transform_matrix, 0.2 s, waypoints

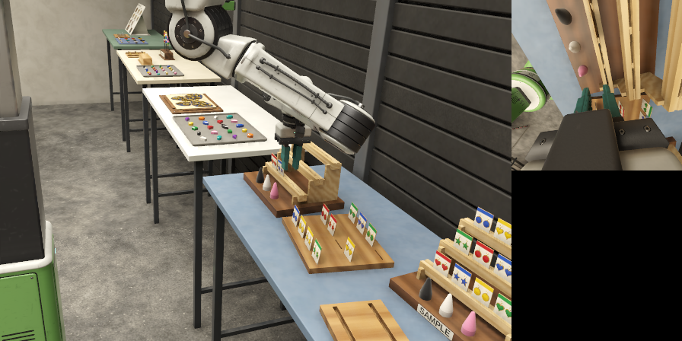R 651 168 137, 0 1 -100, 100 -7 0, 24. Base. Camera 50 -1043 671, 35 86 -38, 93 -36 5
matrix: 0.068 0.998 -0.001 0.651 0.998 -0.068 0.010 0.168 0.010 -0.002 -1.000 0.137; gripper: 0.024
base: 0.000 0.000 0.000

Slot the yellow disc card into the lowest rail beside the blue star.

matrix: 0.089 0.996 -0.001 0.643 0.996 -0.089 0.001 0.118 0.001 -0.001 -1.000 0.127
